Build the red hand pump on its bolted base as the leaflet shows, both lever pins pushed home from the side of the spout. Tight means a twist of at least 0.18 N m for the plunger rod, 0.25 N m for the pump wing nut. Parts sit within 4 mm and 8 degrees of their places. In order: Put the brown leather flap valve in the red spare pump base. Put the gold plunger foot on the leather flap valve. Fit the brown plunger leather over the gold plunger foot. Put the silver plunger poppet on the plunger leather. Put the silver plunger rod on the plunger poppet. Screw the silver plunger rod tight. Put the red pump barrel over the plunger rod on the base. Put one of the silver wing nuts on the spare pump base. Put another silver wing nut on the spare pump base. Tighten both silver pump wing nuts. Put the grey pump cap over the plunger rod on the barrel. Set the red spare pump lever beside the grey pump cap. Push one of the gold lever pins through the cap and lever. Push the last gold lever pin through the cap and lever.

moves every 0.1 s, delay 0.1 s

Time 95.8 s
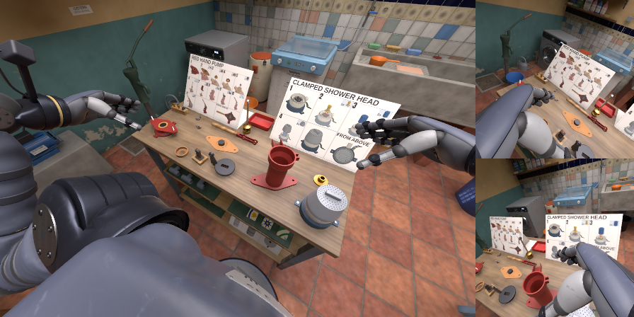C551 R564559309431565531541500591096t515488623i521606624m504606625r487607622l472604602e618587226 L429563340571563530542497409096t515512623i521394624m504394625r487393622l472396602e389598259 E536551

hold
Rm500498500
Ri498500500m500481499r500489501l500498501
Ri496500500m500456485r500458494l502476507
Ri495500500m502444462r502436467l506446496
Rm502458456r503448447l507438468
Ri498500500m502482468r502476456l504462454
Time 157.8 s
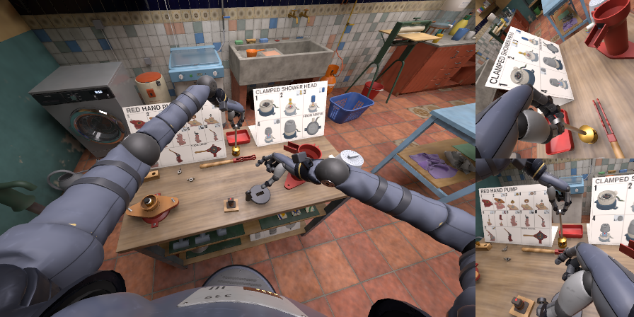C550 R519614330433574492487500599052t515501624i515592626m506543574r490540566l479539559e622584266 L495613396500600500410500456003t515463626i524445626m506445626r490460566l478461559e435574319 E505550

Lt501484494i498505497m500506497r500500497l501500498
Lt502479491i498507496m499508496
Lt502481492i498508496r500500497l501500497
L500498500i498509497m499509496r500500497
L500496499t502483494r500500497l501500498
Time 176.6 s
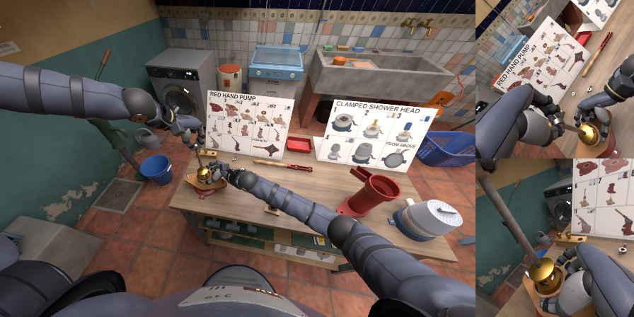C550 R463642347418557494492500600037t514512624i515581625m506545562r490543556l478542551e573614282 L462596347500600500440500420004t515464625i524444626m507445626r490460566l479461560e387512287 E505550

L500500501500502500500t500495498i500502499m499502499l500500499e493510500
L499501501500502500500t501489495i499504497m499503497r500500497l500500497e493510500
L499501500500504500500t502483494i498505497m499504497e494510500
L500500500500513500500t501485495i498506497m500505497r500500497e489519500
L501499500500523500500i498507497r500500497l501499498e485531501
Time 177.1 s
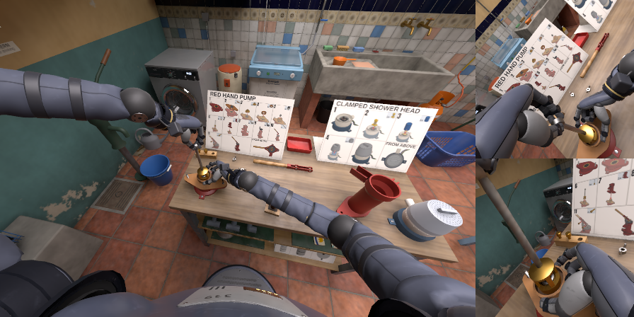C550 R463642347418557494492500600036t514512624i515581625m506545562r490543556l478542551e572614282 L462596347500600500435500424001t516462624i524445625m506446625r490460563l479461557e385516287 E505550

L500499501500528499500t501488496l501499498e486538503
L500500500500532499500t500491497i499506498m499504498r500500497l501499498e490540506
L501500500500538500500t500490497i499507498r500500497l500500498e497540512
L501500500500542500500t500488496i499508497m499505498l500500498e505539518
L501500500500547500500t500489496i499508497m500504498r500499497l500500498
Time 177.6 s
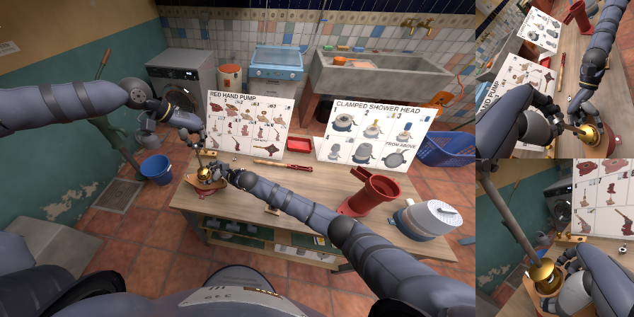C549 R464642347418557494492500600037t514512624i515581625m506545562r490543556l478542551e573614282 L462596346500600500404500474001t516462624i524444626m506446625r490460559l479460554e379535290 E505550

L500500500500551500500t500488496l500499498
L501500499500554500500t500487495m500504498
L501500499500555500500r499499499l500499499
L500500500500555501500l500499499e540500530
L500500500501554501500e542494528
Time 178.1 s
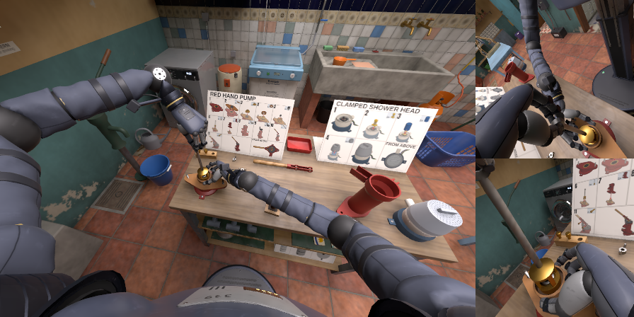C550 R463642347418557494492500600037t514512624i515581625m506545562r490543556l478542551e573614282 L462596346501600500429501571001t516462624i524445625m506446625r490458557l478458551e396545308 E505550

L500500500501554501500i498508497r500499499e541493524
L500500500501554501500e539493520
L499500500501555502500e538481515
L499500500501555502500e536470510
L499500501501554502500e530469505
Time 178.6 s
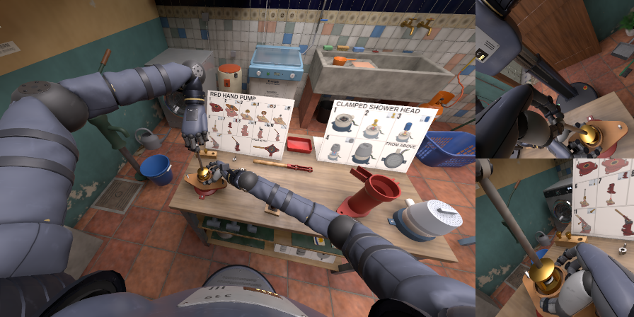C550 R463642347418557494492500600037t514512624i515581625m506545562r490543556l478542551e573614282 L462596345501600500512500599001t516462624i524445625m506446625r490458556l478458551e411541316 E505550

L498500501501553501500
L498500501501537501500e510490501
hold
L499500502t500489496i498507497r500499500
L500500502501501501500t499492498i498506498m500503499
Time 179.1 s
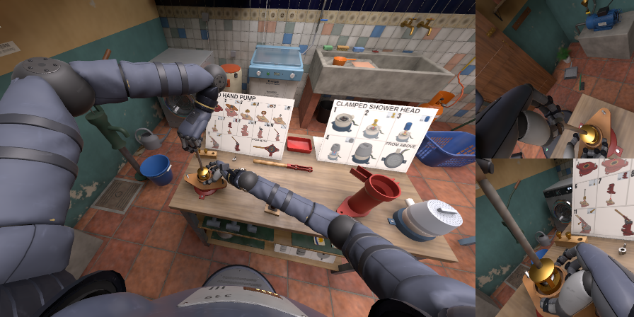C550 R463642347418557494492500600037t514512624i515581625m506545562r490543556l478542551e573614282 L461596345500600499567500574001t516462624i524445625m506446625r490457556l478458551e420532318 E505550

L500500501
Lt500493498i499505498m500502499
L499500500501499500500t500497499i500502499m500501499
L500500500500498500500t500500499i500499500m500500499
L500500501500498500500t500502500i500498500m500498500
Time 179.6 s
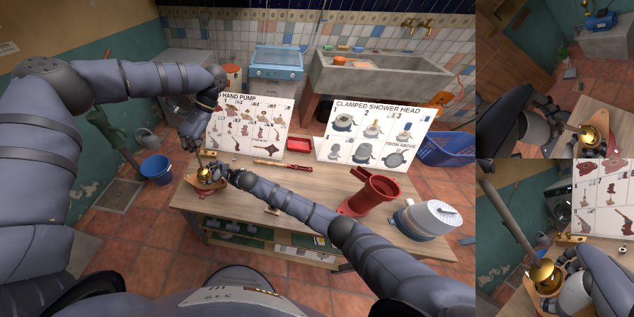C550 R463642347418557494492500600036t514512624i515581625m506545562r490543556l478542551e573614282 L461596345500600500567500575003t516463624i524444625m507446625r490457556l478458551e420532318 E505550

L500500501500498500500t500503500i500497500m500497500
L500499500500497500500t500504500i500496500m500496500
L500499500500496500500t500507500i500493500m500492500r500502503l501502502
L500497500500482500500t500505500i500494500m500493500r500501503l500501503
L500493500500464499500r500502507l501502506e491501498
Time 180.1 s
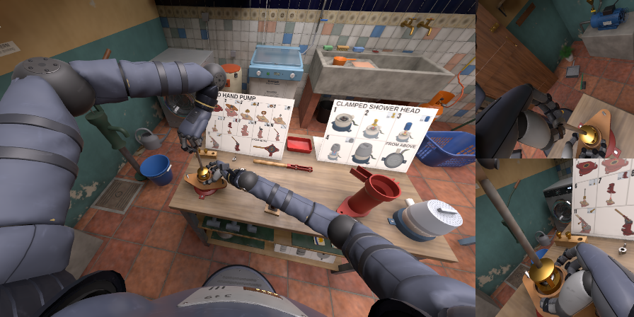C549 R463642347418557494492500600036t514512624i515581625m506545562r490543556l478542551e572614282 L461595346500600500561500579015t516469624i523438625m507439625r490458557l479459552e420532318 E505550

L500492501500452499500m500497500r500500504l500501504e485499495
L500493501500447500500e478499492
L501495500500445500500t499501500r500500502l500500502e471501489
L500495500500445500500e465498484
L500496501500445500500r500500502e461498479
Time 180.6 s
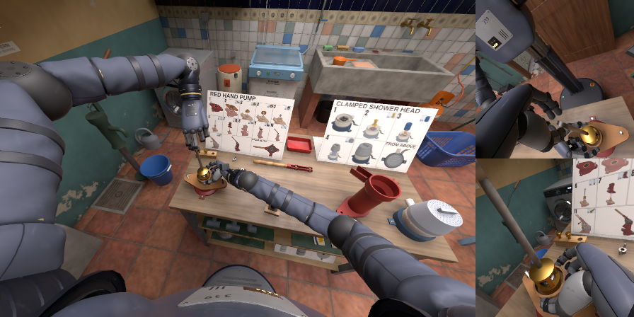C550 R463642347418557493492500600036t514512624i515581625m506545562r490543556l478542551e572614282 L462592346499600500465499593021t515471624i524436625m507435625r490459564l478460558e407532312 E505550

L500498501500444499500r500500502l500500501e458498475
L500500501500444499500
L500500501501444499500r500501501e461493468
L500502501501445500500r500501501l501501501e464496467
L500503501501445499500
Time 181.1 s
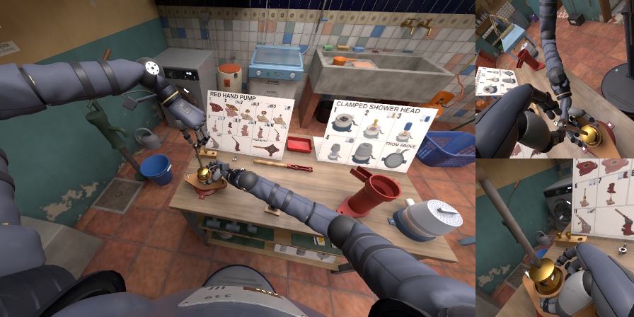C549 R463642347418557493492500600036t514512624i515581625m506545562r490543556l478542551e573614282 L462592346499600500402499518021t515471624i524436625m507435625r490460566l478461559e387530298 E505550

L500504501501451499500
L500503500501458499500
L500504500501462500500t500498500i500502500m500502500e498474485
L500505501500466500500t500496500i500505500m500504500e506468490
L500505500500470500500t500496500e510472495
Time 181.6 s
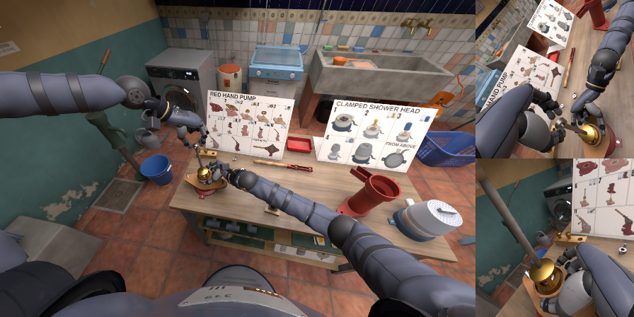C549 R463642347418557493492500600036t514512624i515581625m506545562r490543556l478542551e573614282 L462594347499600500418499443018t515470624i524437625m507436625r490460566l479461560e382520288 E505550

L500506500500471500500t500496500i500505500m500504500e507485498
L500505500500473500500t500496500i500505500m500504500e502498502
L499503501500483499500i500505500m500504500e498506502
Lt500496500i500505500m500504500e496508501
L500500501500500500500t500496500i500505500m500504500
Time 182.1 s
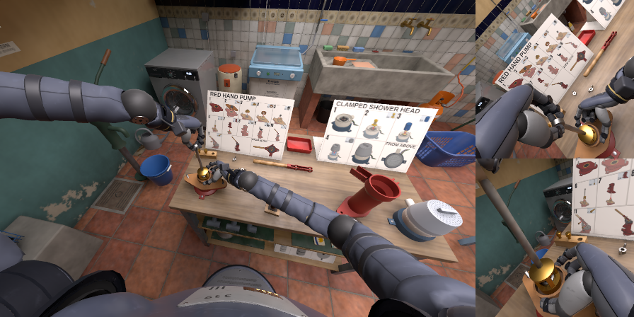C550 R463642347418557493492500600036t514512624i515581625m506545562r490543556l478542551e572614282 L462596347500600500443500418005t515464624i524445626m507443625r490460566l479461560e383519288 E505550

L500500501500502501500t500496500i500501499m500504500e497508501
L500500500500503500500t500501500i500500499m500504500e496510500
L500501500500504500500m500502500e495510500
L500501500500514500500t501493498i499505499m499502499r500500499e492517500
L500501500500525500500t501486496i498508498m499503498r500500497l500500498e489528500
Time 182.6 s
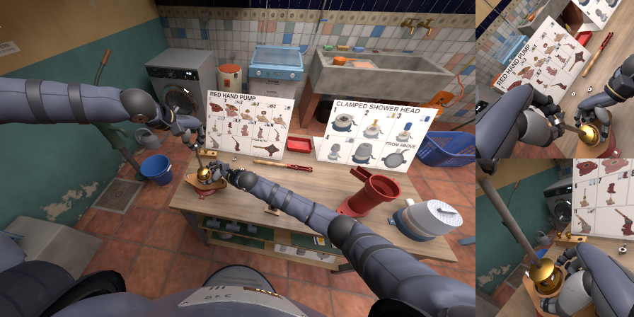C550 R463642347418557493492500600036t514512624i515581625m506545562r490543556l478542551e572614282 L462596347500600500438500422004t515465625i524445625m507446625r490460566l479461560e382522288 E505550

L500500501500531500500t501483494i498510497m499505497e490534502
L500500501500536500500t501485495r500500497l501500497e495536507
L500500500500540500500r500500497l501499497e501536512
L500500500500542500500e507531516
L500500500500547500500r500500497l500500498
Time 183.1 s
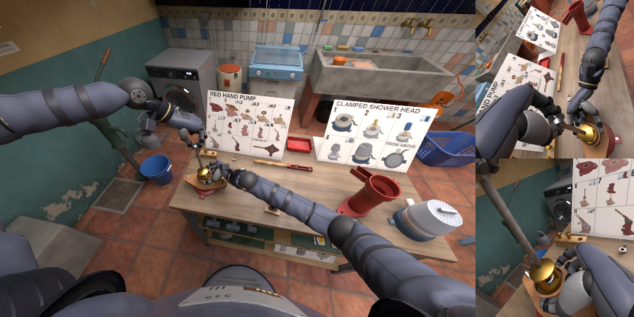C550 R463642347418557494492500600037t514512624i515581625m506545562r490543556l478542551e573614282 L462596346499600500402499482001t515462624i524446626m506446625r490460561l479460555e379542292 E505550

L501501500500553500500r500500497l500500498
L501501500500555500500e533505532
L500500499500555500500r500499497l500499498
L500500499500555500500
L500501500500555501500e543494528
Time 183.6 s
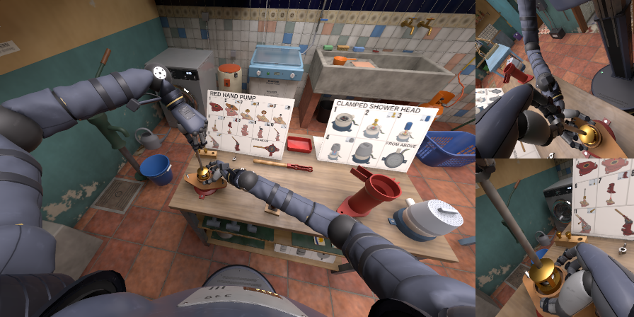C550 R463641347418557494492500600037t514512624i515581625m506545562r490543556l478542551e572614282 L462596346501600500424501565001t515462624i524446626m506446625r491460558l479460553e392546305 E505550

L499501500501555502500t500486495i497510496r499499499l500499499
L499501500501555502500e539489519
L500501500501555501500e536479514
L499501501501555501500r500499499l500499499e534467509
L498501501501555502500e530464504
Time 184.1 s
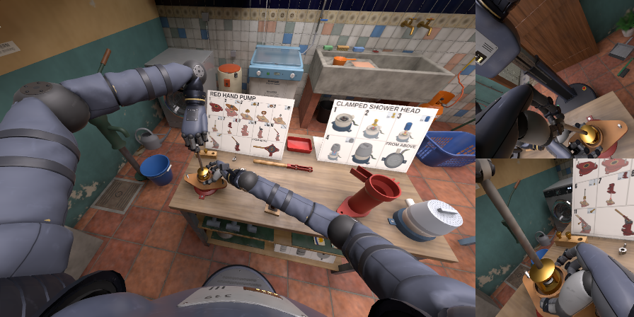C550 R463642347418557494492500600037t514512624i515581625m506545562r490543556l478542551e572614282 L462596345502600500524500597001t515462624i524446626m506446625r490458556l478459552e415538317 E505550

L498500502501552502500e522472501
L498500502501533501500
L498501501501512501500
hold
hold
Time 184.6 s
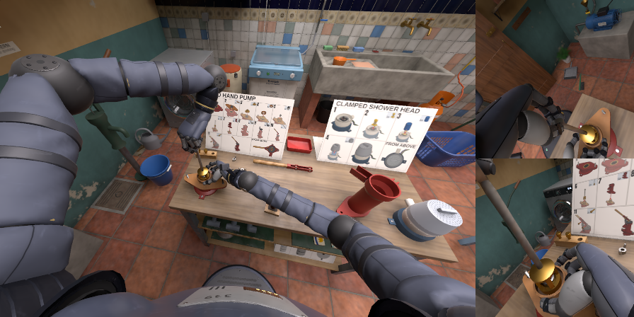C549 R463642347418557494492500600037t514512624i515581625m506545562r490543556l478542551e572614282 L461596345500600499567500574001t515462624i524446626m506446625r490458556l478458551e420531317 E505550

L500500501t500489497i498507498m500503499r500499500
L500500501501499500500t500496499i499502499m500501499
L500500501500498500500t500501500i500499500m500499500r500501500
L500500500500497500500t500502500i500498500m500498500r500501500
L500500500500497500500t500503500i500497500m500497500
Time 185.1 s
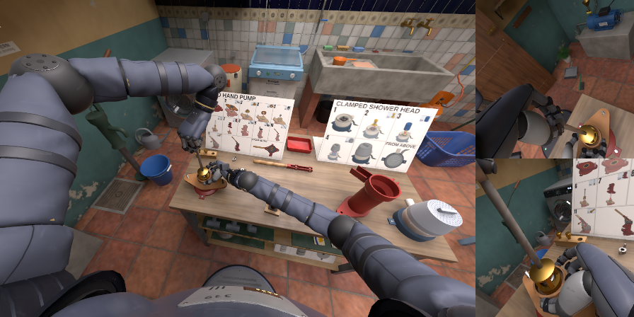C550 R463642347418557494492500600037t514512624i515581625m506545562r490543556l478542551e573614282 L461596345500600500565500576004t515464625i524445626m506445625r490458556l478458551e420531317 E505550

L500499501500495500500t500504500i500496500m500496500
L500496501500479500500t500508499i500491499m500492500r500501502l500502504e497499499
L500493500500462500500t500506500i500492500r500501506l500501503e491499497
L500492500500452500500t500503500m500495500r500501505l501502506e483502495
L500493500500448500500i500498500l500500503e476502492
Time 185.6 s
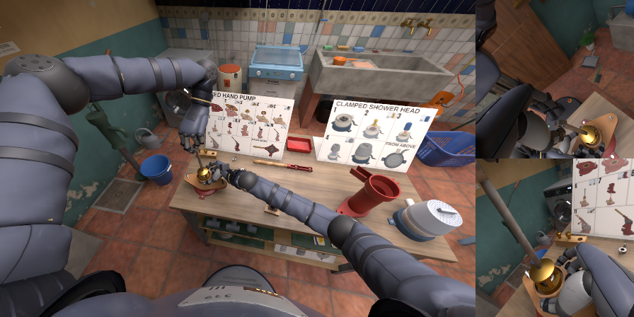C550 R463642347418557493492500600036t514512624i515581625m506545562r490543556l478542551e572614282 L461594345500600500531500595020t515471624i524436625m506437625r490459560l478459554e419531317 E505550

L500495501500446500500r500500502l500500503e470500488
L501496501500445499500r500500502l500500502e465498484
L501497501500445499500
L500498501500446500500r500500502e457506476
L500500501500446500500r500500502l500500501
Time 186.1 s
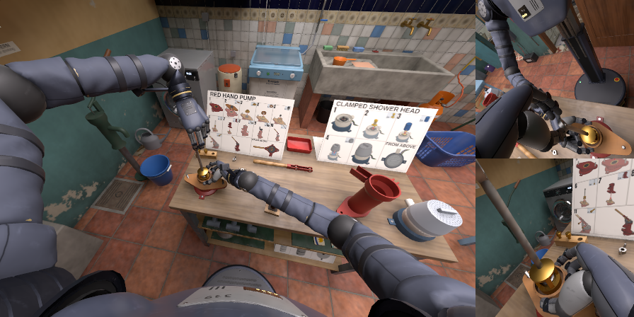C550 R463642347418557493492500600036t514512624i515581625m506545562r490543556l478542551e572614282 L462592346499600500429499571021t515471624i524435625m506436625r490459563l478460558e398532307 E505550

L500501501501446499500e460498468
L500502501501446499500r500500502
L500503501501446499500l501501501e472488468
L500504501501451499500
L500504500501457499500e491477479
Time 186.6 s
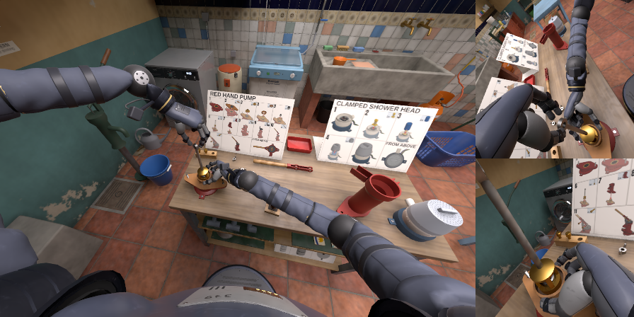C549 R464641347418557493492500600036t514512624i515581625m506545562r490543556l478542551e573614282 L462593347500600499402499481021t515471624i524435625m506436625r490460566l479461560e383527292 E505550

L500505500501462500500t500495500i500504500m500504500
L500505501501468500500
L500505501500473500500t500495500i500505500m500504500
L500505500500475500500t500495500i500505500m500504500e515473498
L500505500500477500500t500495500i500505500m500504500e509486500
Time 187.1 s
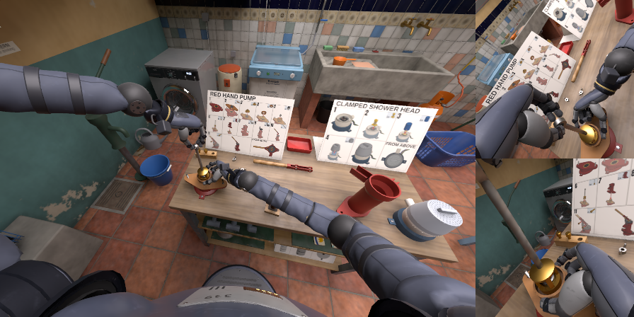C550 R463642347418557493492500600036t514512624i515581625m506545562r490543556l478542551e572614282 L462595347500600500429500430010t515466625i524441625m506440625r490460566l479461560e387512287 E505550

L500503500500486500500t500495500i500505500m500504500e502499501
Lt500495500i500505500m500504500
L500500501500501500500t500500499i500505500m500504500e495508501
L500500501500502500500t500497499i500501500m500501500e493511501
L500501501500502500500t501491497i499503498m500502498r500500499l500500499e493510500
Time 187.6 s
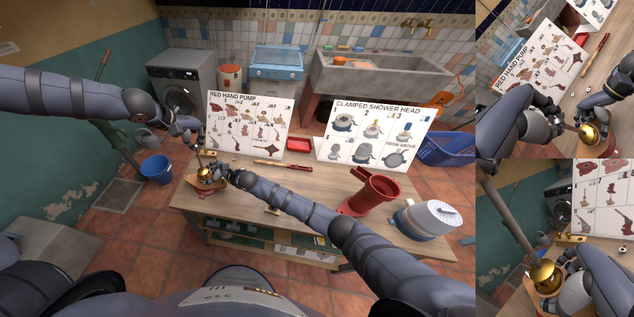C549 R463642347418557493492500600036t514512624i515581625m506545562r490543556l478542551e572614282 L462596347500600500437500423004t515464625i524446626m506445626r490460566l479461560e386513287 E505550

L500500500500504500500t502485495i499504497m500503497r500500497l500500497e494510500
L500500500499514500500t502483494i498507497m500505497l501500497e488521500
L500500501500524500500t501485495r500500497e485533502
L500500501500529499500i498509497r500500497l501499497e487538504
L500500500500532500500e492538507
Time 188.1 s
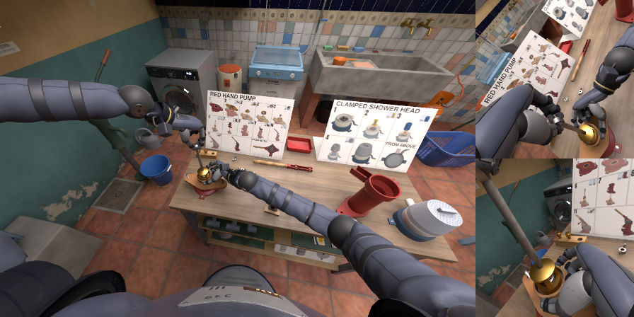C550 R463642347418557494492500600036t514512624i515581625m506545562r490543556l478542551e572614282 L462596347500600500420500441001t516461624i524444626m507445624r491460563l479461557e381523288 E505550

L501500500500538500500r500500497e498540512
L501500500500542500500r499500497l500500498
L501500500500547500500
L501500499500551500500i498508497r500499497l500500498
L501500499500554500500
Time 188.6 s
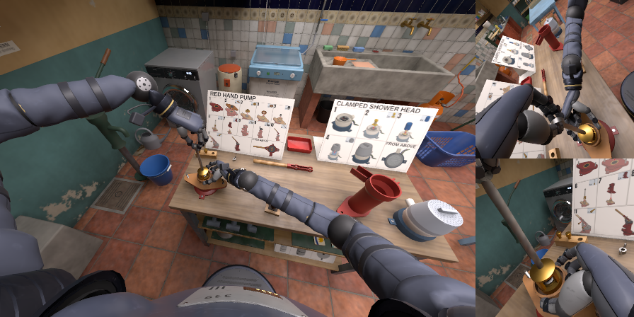C550 R463641347418557494492500600037t514512624i515581625m506545562r490543556l478542551e573614282 L462596346500600500401500512001t515461624i524445626m507445624r490460559l479460553e383540295 E505550

L500501500500554500500e537504532
L500501500500554500500m499505498r499499499l500499499
L500501499500554501500e541495526
L500501499501554501500
L499501500501554501500r500499499l500499499e538495519
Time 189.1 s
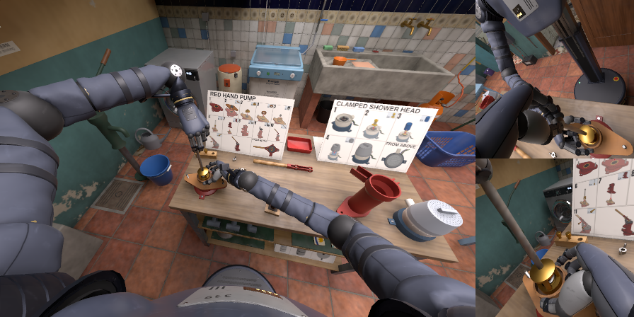C550 R463642347418557494492500600037t514512624i515581625m506545562r490543556l478542551e572614282 L462596345501600500465500594001t515461624i524445626m506445625r490458557l478459551e405542313 E505550

L499501500501554501500e535487514
L499501501501554502500e533476509
L499501501501554502500e527476505
L498501501501552502500e522475502
L498500501501534501500
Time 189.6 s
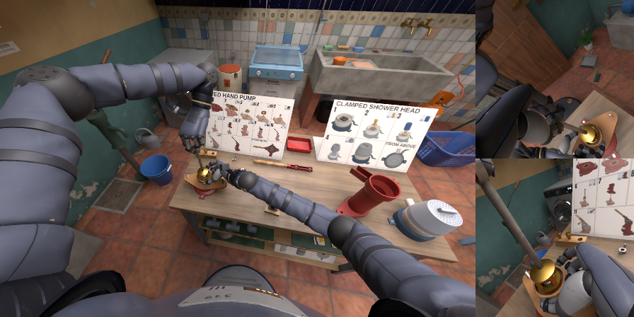C550 R463642347418557494492500600037t514512624i515581625m506545562r490543556l478542551e572614282 L461596345501600499550500586001t515461624i524445626m506445625r490458556l478458551e417535317 E505550

L498500501501513501500
L498501502501503501500e502495499
hold
hold
L500500500
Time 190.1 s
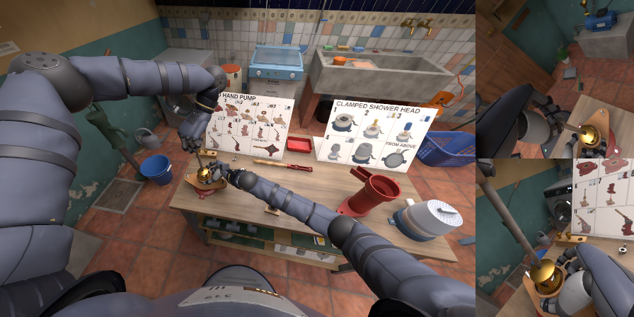C550 R463642347418557494492500600037t514512624i515581625m506545562r490543556l478542551e572614282 L461596346500600500568500574001t515461624i524445626m506445625r490458556l478458551e421530317 E505550

hold
Lt500493498i499505499m500503499
L500500500500499500500t500499500i500501500m500501500
L501500500500498500500t500501500i500499500m500499500
L501500501500497500500t500502500i500497500m500497500
Rt502537491 L500500501500497500500t500503500i500496500m500496500
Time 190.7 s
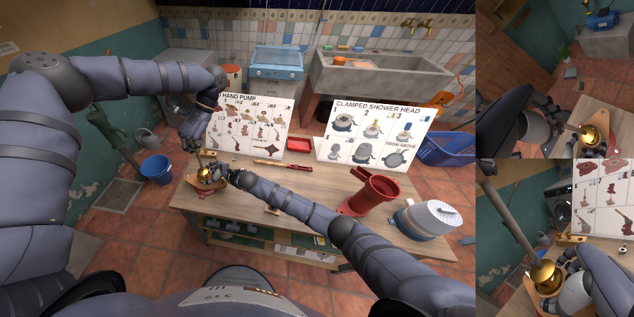C550 R463642347418557494492500600037t514512624i515581625m506545562r490543556l478542551e572614282 L461596346500600500566500576005t515463625i524443626m506443625r490458556l478458551e421530317 E505550

L500500500500498500500t500507500i500493500m500493500r500501502l500501501
L500498500500489500500t500508499i500493499m500494500r500501504l500502504
L500495500500472499500m500495500l500501503
L500492500500457500500t500503500i500498500r500501506l501501505e487501496
L500492500500449500500r500501505e481500494
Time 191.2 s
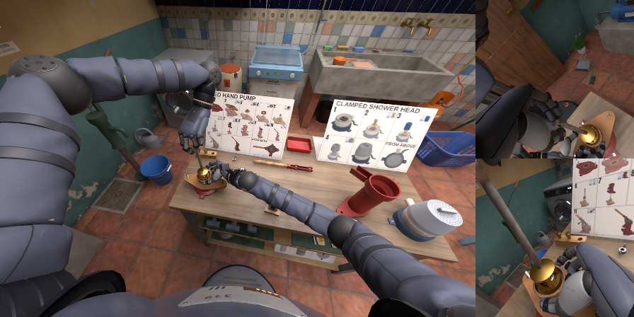C550 R463642347418557493492500600037t515512624i515581625m506545562r490543556l478542551e572614282 L462594345500600500533500595021t515471624i524435625m506436625r490459560l478460554e418531317 E505550

L500493501500446500500r500501505l500500503e474498490
L500496501500446499500r500500502l500500502e468499487
L501497501500446499500r500500502l500500502e463499482
L501498501500445500500e458506479
L500498501500445500500
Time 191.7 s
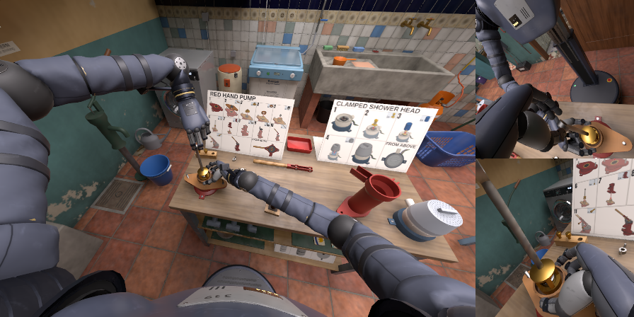C550 R463642347418557494492500600037t515512624i515581625m506545562r490543556l478542551e572614282 L462592346499600500446500584021t515472625i524435626m506435625r490460565l478460558e406531311 E505550

L499500501501446499500
L500501501501446499500l501501501e462494467
L500503501501445500500
L500504501501448500500e476485470
L500504501501454499500e486480476
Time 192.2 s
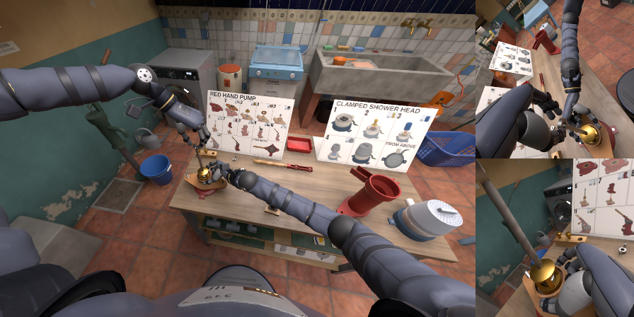C550 R463642347418557494492500600037t515512624i515581625m506545562r490543556l478542551e573614282 L462593346499600499400499490021t515472625i524435626m506435625r490460566l479461560e384528293 E505550

L500504501501459499500t500498500i500502500m500501500e496472481
L500505500501464499500t500494500i500506500m500504500e506467487
L501505500500470500500
L500504500500474500500t500495500i500506500m500504500e515471497
L499505500500476500500t500495500i500506500m500504500e510484499
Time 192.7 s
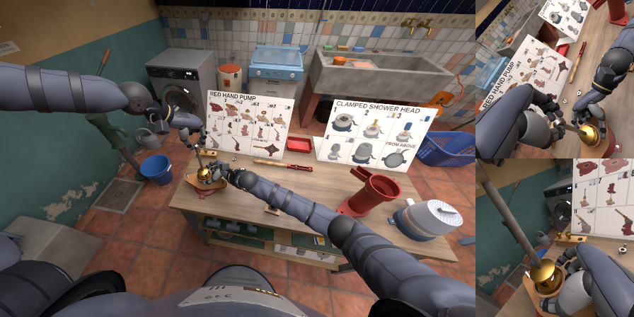C549 R463642347418557494492500600037t515512624i515581625m506545562r490543556l478542551e573614282 L462595347500600500422500437012t515467625i524441626m506439625r490460566l479461560e385515288 E505550

L500504500500480500500t500495500i500506500m500504501e504497502
L500502501t500495499i500506499m500505500e499504502
Lt500499499i500502499m500505500e496507501
L499501501500501500500m500506499
L500500501500502500500t500498499i499502499m500501499e494509500
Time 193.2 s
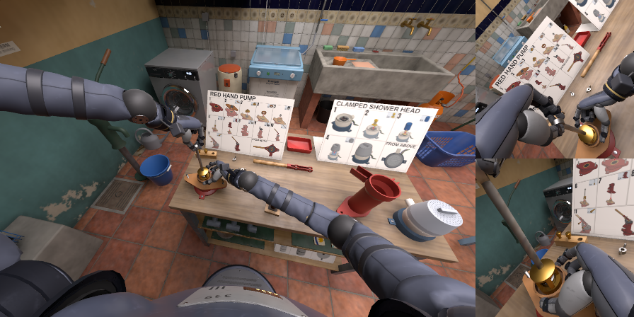C550 R463642347418557494492500600037t515512624i515581625m506545562r490543556l478542551e572614282 L462596347500600500438500422004t515464624i524446626m506445626r490460566l479461560e387513288 E505550

L500500501500503500500t501491498i499505499m500502499r500500499l500500499e494510500
L500500500500507500500t501486496i498507498m500504498r500500497l500500497e492513500
L500500500500517500500t501484495i498508497m499506497e487524501
L500500500500526500500i498509497r500500497l501500497e484535502
L500500500500529499500t501486495r500500497l501499497e487540504
